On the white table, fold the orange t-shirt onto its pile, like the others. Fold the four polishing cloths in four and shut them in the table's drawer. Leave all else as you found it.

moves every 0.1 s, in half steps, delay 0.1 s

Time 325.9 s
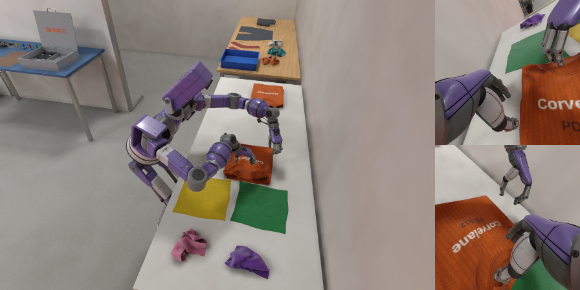C542 R542771517501600507599499512070t515504624i521589625m504589625r487590622e478732447 L586766542500600500474500596045t515483624i521423626m504423625r487422622e526724613

R523520515504508499500 L515512575500502500500
R518522515502508499500 L514514572500504500500
R515522512502508499500 L512516568
R512518508502506499500 L511514558
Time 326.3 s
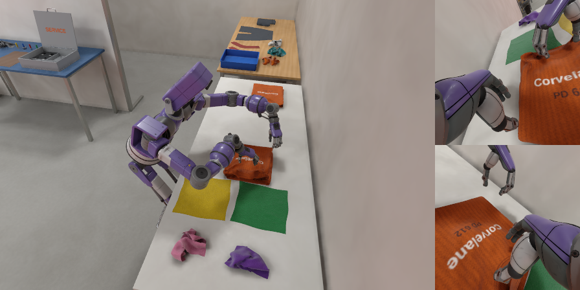C542 R547775521501600509600498505070t515504624i521589625m504589625r487590622e481734451 L589768557500600500476500597045t515483624i521423626m504423625r487422622e523725619

R508516504502506499500 L508512544
R503510501 L505510530502502499500
R500506500 L504504516
R500502500
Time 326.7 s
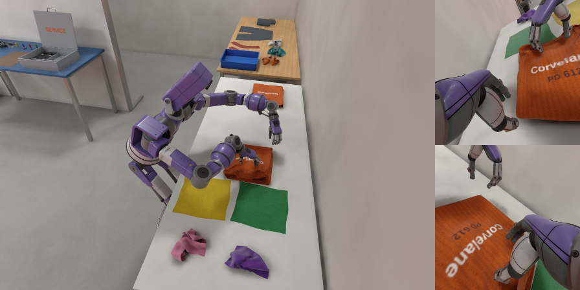C542 R548778521502600510600498502070t515504624i521589625m504589625r487590622e481736452 L591770566500600500477500597045t515483624i521423626m504423625r487422622e522725621

hold
hold
R500506500
R500512500
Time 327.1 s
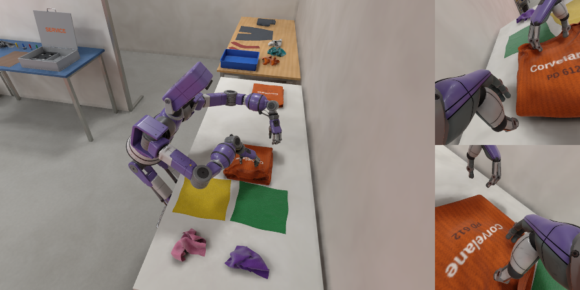C542 R548778521502600510600498502070t515504624i521589625m504589625r487590622e481736453 L591770566500600501477500597045t515483624i521423626m504423625r487422622e522725621

R500520500
R502524499503500501500
R500524496
R499522492
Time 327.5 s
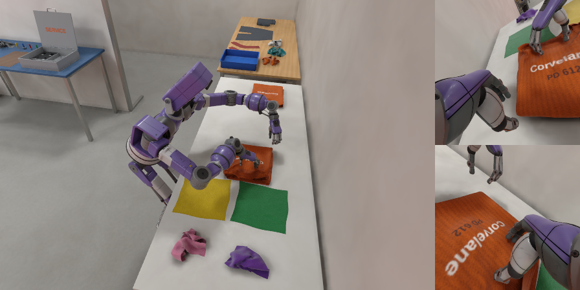C542 R548783521501599511600498502070t515504624i521589625m504589625r487590622e480738453 L591770566500600501477500597045t515483624i521423626m504423625r487422622e522725620

R496516482
R494510472
R495504468500502500500
R495500470502502499500
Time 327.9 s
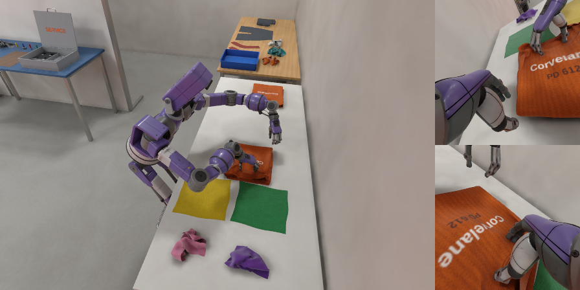C542 R547785516502599511600498501070t515504624i521589625m504589625r487590622e477739449 L591770566500600501477500597045t515483624i521423626m504423625r487422622e522725620

R495500468502502499500
R494500466503502501500
R493500469503502501500
R495500468502502499500
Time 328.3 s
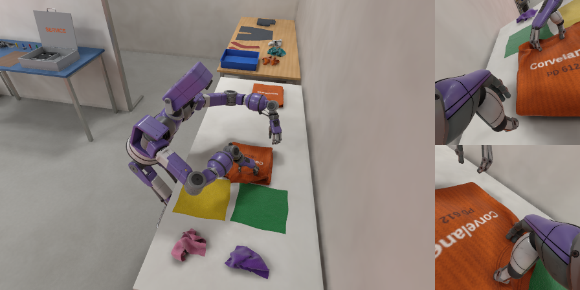C542 R546785509502599513600498500070t515504624i521589625m504590625r487590622e473739444 L591770566500600501477500597045t515483624i521423626m504423625r487422622e522725620

R495500468502502499500
R493500469
R492502467503502501500
R495502468
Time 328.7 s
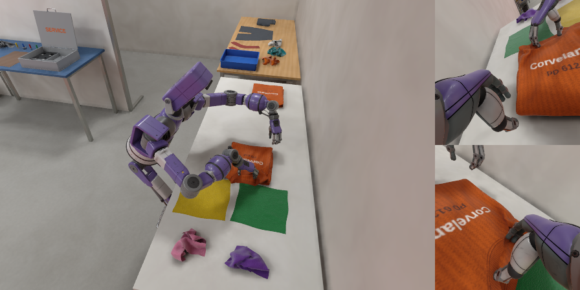C542 R545785502502599514600498499070t515504624i521589625m504590625r487590622e469738439 L591770566500600501477500597045t515483624i521423626m504423625r487422622e522725620

R495500468502502499500
R495500468502502499500
R493500470502502499500
R493500470502502499500
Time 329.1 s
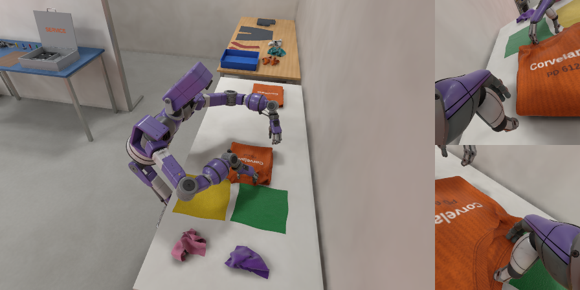C542 R543785496503599515600498497070t515504624i521589625m504590625r487590622e464738435 L591770566500600501477500597045t515483624i521423626m504423625r487422622e522725620

R495500468503502501500
R495500468503502501500
R495500470
R495502474500502500500
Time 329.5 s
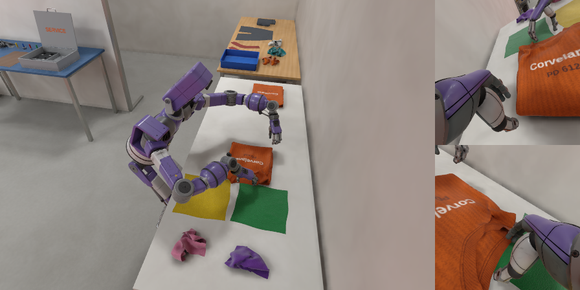C542 R542785489503599517600498496070t515505624i521589625m504590625r487590622e460737431 L591770566500600501477500597045t515483624i521423626m504423625r487422622e522725620

R496502482502502499500
R498500488
R500500494
hold
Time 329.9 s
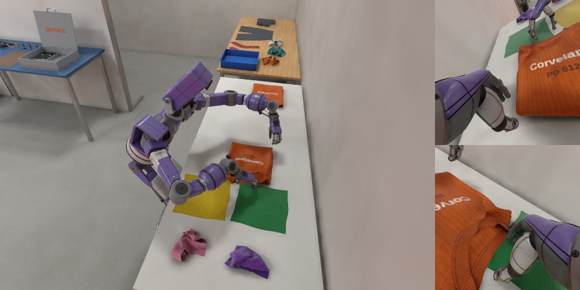C542 R542786486503598518600498495070t515505624i521589625m504590625r487590622e458737430 L591770566500600501477500597045t515483624i521423626m504423625r487422622e522725620

hold
R496486495496498501500t500503500i500497500m500497500r500497500
R493470492492494501500t500509500i500492500m500492500r500492500
R488456492487490500500t500511500i500488500m500488500r500489500
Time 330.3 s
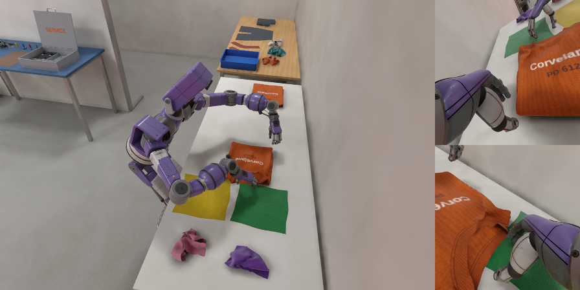C542 R541783485502599515600498497065t515507624i521586625m504587625r487587622e458735429 L591770566500600501477500597045t515483624i521423626m504423625r487422622e522725620

R486452497485486501500t500509500i500496500m500498500r500495500
R481454518487480500500t499500500i500499500m500499500
R477460542489474500500t500502500i500498500m500497500r500497500
R476468568492470501500t501511498i500491499m500494499r500497500
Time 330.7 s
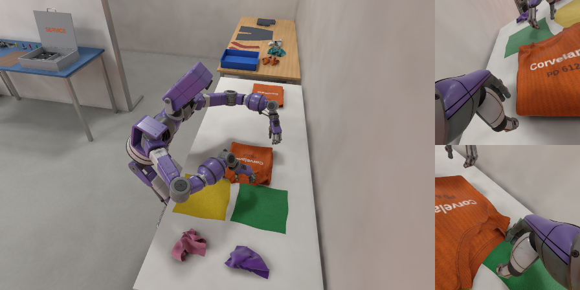C542 R537773489501600506599498511053t515514624i521581626m504581625r487581622e460729428 L591770566500600501477500597045t515483624i521423626m504423625r487422622e522725620

R477474587492470501500t500501500i500498500m500499500r500498500
R478484596492470501500t500504500i500497500m500498500r500499500
R482492590494472500500t499496501i500502501m500500501
R485496587498472501500i500501500
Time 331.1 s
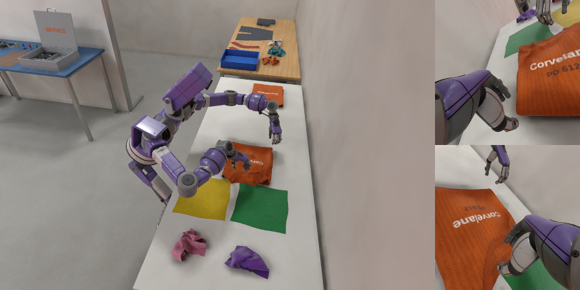C542 R532769507500600500595500532043t515519624i521576626m504578625r487578622e469727435 L591770566500600501477499597045t515483624i521423626m504423625r487422622e522725620

R489498585500472500500
R492500582500474500500
R490502583500474500500t500499500
R491502586500474500500
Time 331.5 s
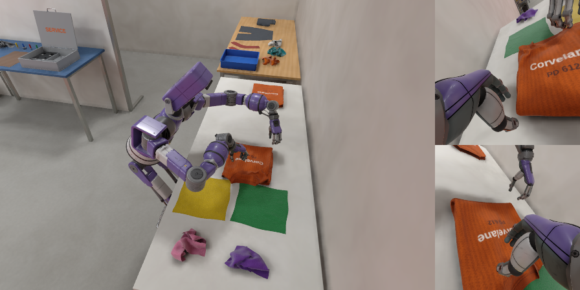C542 R530769525500600499586500551046t515517625i521577625m504578626r487578622e478727444 L591770566500600501477499597045t515483624i521423626m504423625r487422622e522725620

R494504588500474500500
R497504591500474500500
R499506590502474499500
R501506583502476499500
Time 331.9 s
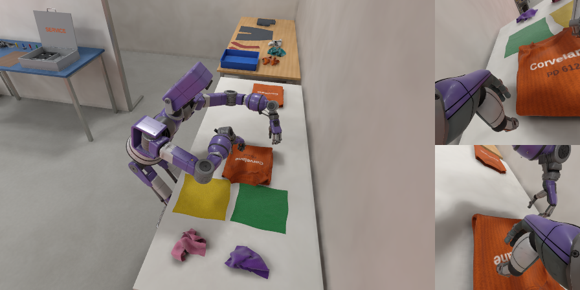C542 R529770544500600499575500566046t515516625i521577625m504578626r487578622e486727457 L591770566500600501477499597045t515483624i521423626m504423625r487422622e522725620

R502508574502480499500
R501506555500484500500
R501504538500490500500
R501502519500494500500
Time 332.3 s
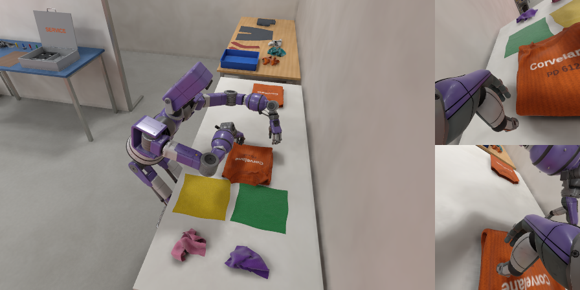C542 R530771557500600499566501575046t515516625i521577625m504578626r487578622e490727467 L591770566500600501477499597045t515483624i521423626m504423625r487422622e522725620

hold
R502500499
hold
L499502498
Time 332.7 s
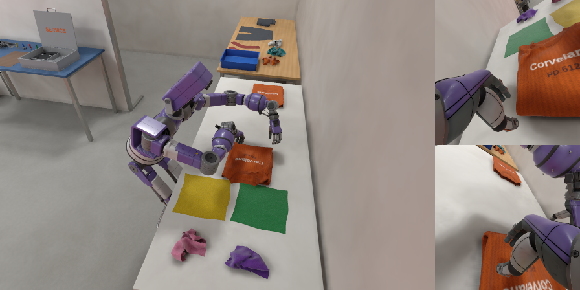C542 R530772557500600499565501576046t515516625i521577625m504578626r487578622e490727468 L591770566500600501477500597045t515483624i521423626m504423625r487422622e522725620

L499502496 B500502500
L498500490 B499504501
L498500484 B499506501
L496500478 B498509501
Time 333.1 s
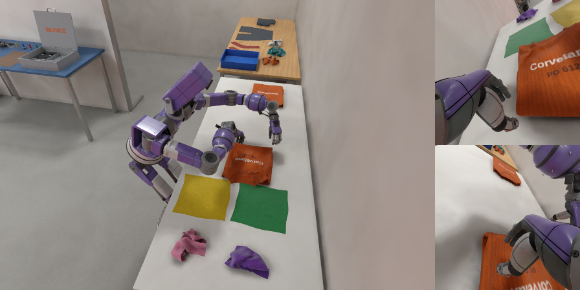C542 R530772559500600499565500576046t515516625i521577625m504578626r487578622e491728469 L591770566500600501477500597045t515483624i521423626m504423625r487422622e522726621

L496500472 B498511502
L496500472500502500500e507496489 B497513503
L495500468e508496488 B497514503
L493500464e510500486 B497515502
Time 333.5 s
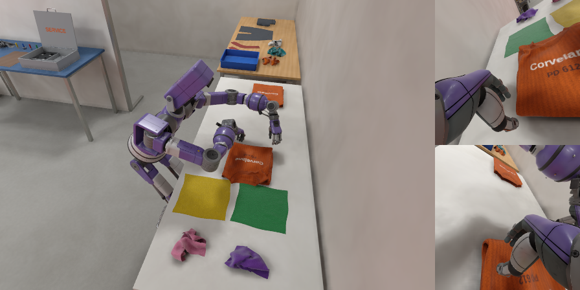C542 R531772565500600499565500576046t515516625i521577625m504578626r487578622e492727475 L591770566500600501477500597045t515483624i521423626m504423625r487422622e524725625

L493502464e508504486 B497515502
L494500462498502501500e509502484 B497515503
L495500468 B497514503
L495498468 B497512502
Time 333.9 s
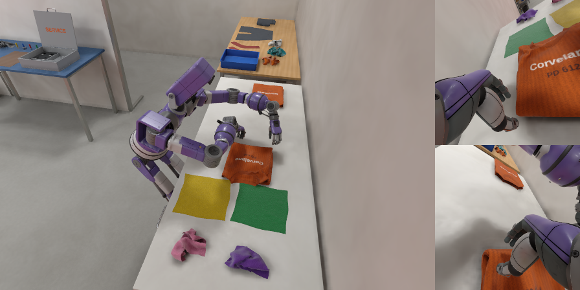C542 R532772572500600499564500577046t515516625i521577625m504578626r487578622e494727482 L591771566500600500477500597045t515483624i521423626m504423625r487422622e527726629

L496500472 B498511502
L495500476 B498509502
L498500482 B499507501
L498500490 B499505500
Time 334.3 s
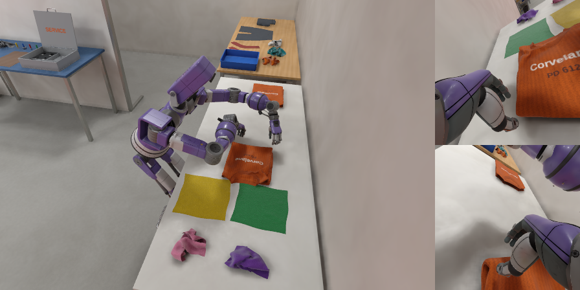C542 R533772577500600499564501577046t515516625i521577625m504578626r487578622e495727486 L591771566500600500477500597045t515483624i521423626m504423625r487422622e528726632

hold
hold
hold
R499504498500498500500 L499504496
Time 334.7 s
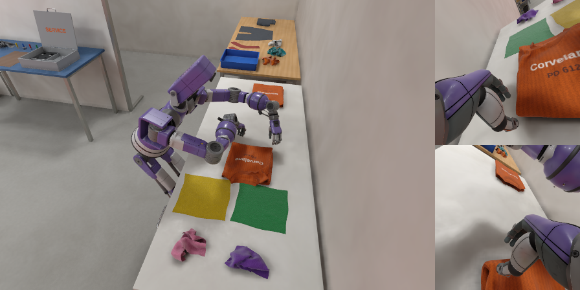C542 R533772577500600499564500577046t515516625i521577625m504578626r487578622e496727487 L591770565500600500477500597045t515483624i521423626m504423625r487422622e528726632

R498508494500496500500 L496510495
R498516490500494500500 L493520492
R498524488500490500500 L491528488500498500500
R498528488500490500500 L493532486
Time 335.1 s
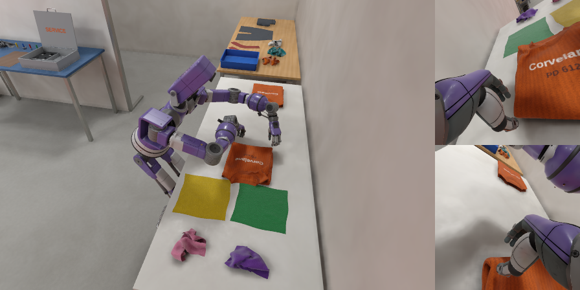C542 R533775576500600499560500580046t515516625i521577625m504578626r487578622e495729485 L590774564500600500476500597045t515483624i521423626m504423625r487422622e528728632

R498530490503490501500 L494532489
R498530494503490501500 L496532495
R499530496500492500500 L497534497
R499532498 L499534498
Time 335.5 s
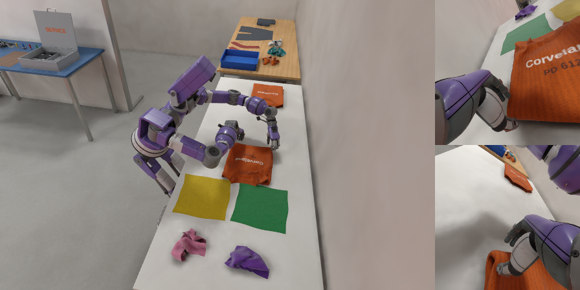C542 R532781574500600500554500584046t515516625i521577625m504578626r487578622e493732483 L589781562500600500476500597045t515483624i521423626m504423625r487422622e528731631

R500532500 L500532500
R500526500 L500524500
R500516500 L500516500
R500508500
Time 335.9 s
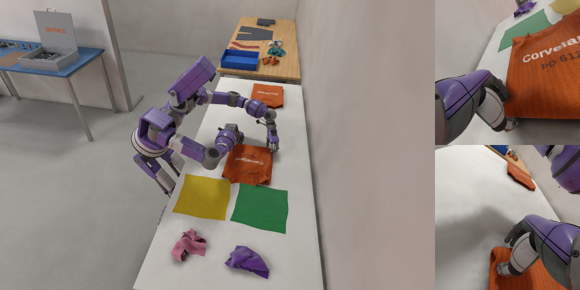C542 R532786574500600500554500584046t515516625i521577625m504578626r487578622e492735484 L589787562500600500476500597046t515483624i521423626m504423625r487422622e527734630

hold
L500500500
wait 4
R502502499 L500502500
R502504499 L500504500i500500499
R500506500 L500506500
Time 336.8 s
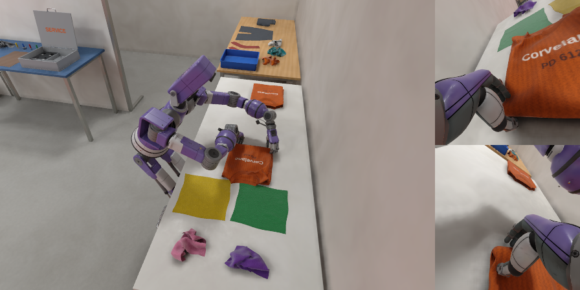C542 R533787574500600500554500584047t515516625i521577625m504578626r487578622e492735484 L589787562500600500476500597046t515483624i521423625m504423625r487422622e527734630

R500506500
R500504500 L500504500
Rt501500500 L500504500
R500504500t501501499 L500504500i500500501
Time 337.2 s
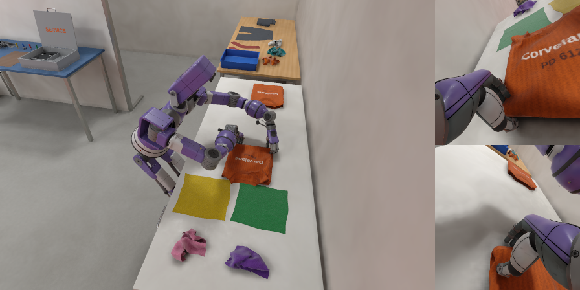C542 R532788574500600500554500584047t515516625i521577625m504578626r487578622e492735484 L589788562500600500476500597046t515484624i521423625m504423625r487422622e527734630

L500504500
R500504500 L500504500
R500504500 L500504500
L500506500i500499500
R500504500t500500501
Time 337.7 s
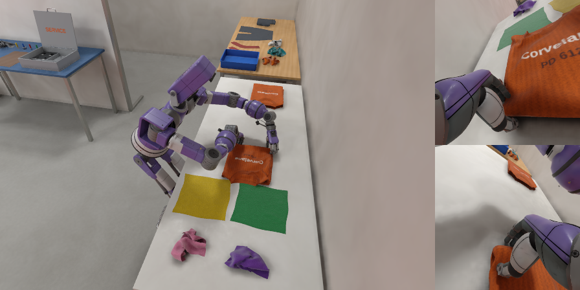C542 R532788574500600500554500584047t515516624i521577625m504578626r487578622e492736484 L589788562500600500476500597046t515484624i521423625m504423625r487422622e527734630

hold
Rt500501501
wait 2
Rt500505500i500495500m500494500r500495500 Lt500495500i500505500m500505500r500505500
R502506499
Ri500495500m500494500r500495500 Lt500495500r500505500
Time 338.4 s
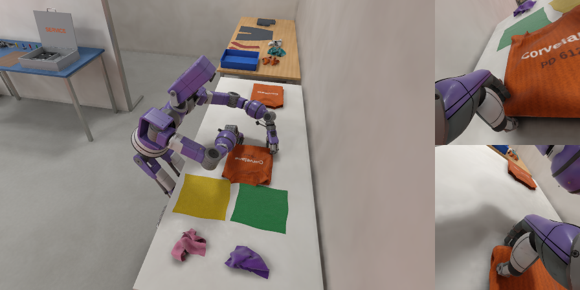C542 R532788574500600500554500584043t515517625i521575625m504575626r487576622e492736484 L589788562500600499476501597042t515482624i521424625m504425625r487424622e527734630

Rt500505500i500495500m500494500r500495500 L501504502t500496500i500505500m500505500r500505500
R501506502i500495500m500494500r500495500 Lt500496500i500505500m500505500r500505500
Rt500505500i500495500m500494500r500495500 L501506502t500496500i500505500r500505500
Rt500506500i500495500m500494500r500495500 Lt500496500i500506500m500505500r500505500
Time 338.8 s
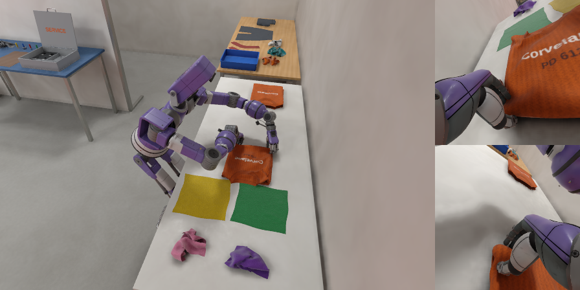C542 R532788574500600500554500584035t515519625i521569625m504568626r487570622e492736484 L589788562500600499476501597033t515477624i521428626m504431625r487431622e527734630

Rt500507500i500495500m500494500r500495500 L501508502t500495500i500506500m500505500r500505500
Rt500507499i500495500m500494499r500495500 Lt500495500i500507500r500505500
R500506500t500503499i500495500m500493499r500495500 Lt500495500i500507499m500505500r500505500
Ri500495500m500494499r500495500 Lt500495500i500508499m500505500r500505500
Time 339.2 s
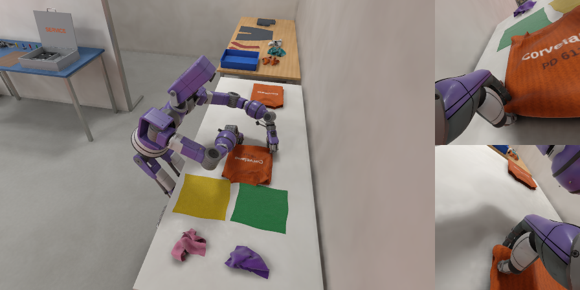C542 R532788574500600499554501584026t515521625i521563625m504561626r487564622e492736484 L589788562500600499476501597024t515472625i521431626m504436625r488437622e527735630

Ri500495500m500495500r500494500 Lt500495500i500503499m500505500r500505500
Ri500494500m500495500r500494500 Lt500494500m500505500r500505500
R503506501i500494500m500495500r500494500 Lt500494500m500505500r500505500
Ri500494499m500494499r500494500 L501508504t500494500m500505500r500505500
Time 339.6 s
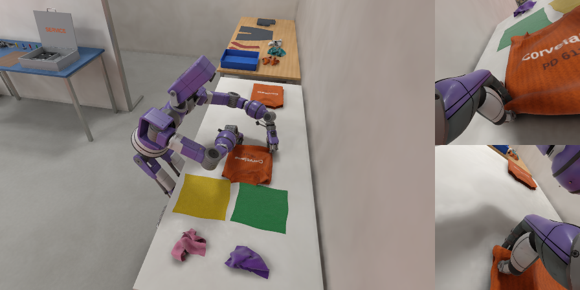C542 R532788574500600500554500584021t515521624i521557626m504556626r487558622e492736484 L589788562500600499476501597015t516468625i521433625m504442626r487443622e527735630

R500508500i500493499m500494499r500494500 Lt499493499i500500501m500506499r500505500
Ri500494499m500494499r500494499 Lt499492499i500500501m500507499r500505500
R500506500m500495500r500493499 L501510504t499491499i500500499m500507499r500505500
Ri500495499m500496500 L501510504t500490497i500505499m500504498r500498500
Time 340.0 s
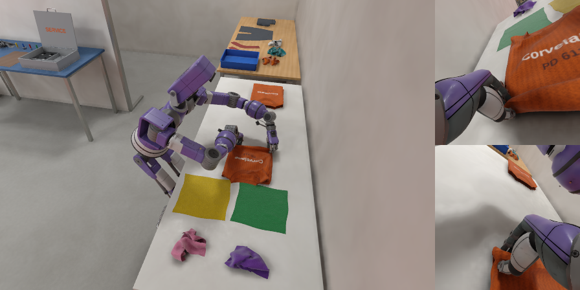C542 R532789574500600500554500584016t514520624i521551625m504550626r487551622e492736484 L589788562500600499476501597011t515465626i521434626m504444627r487449622e527735630

Rt501512499i499496499m500498499 Lt502475490i499514496m501509495r500498500
Rt502526494i498488495m501494496 L501508502t504463482i499521494m501513493
Rt504539487i497481491m501490494 Lt504462480i499521492m501515493
Rt505540484i498479489m501488494
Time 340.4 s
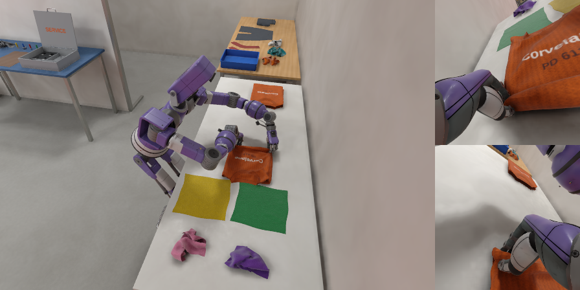C542 R532789574500600500554500584006t515527624i520548625m505548625r487548622e492736484 L589789562500600499476501597003t516460624i521440624m504444627r487448622e527735630

hold
Ri497479489
R500508500t505538484
L501508502
Rt505539484
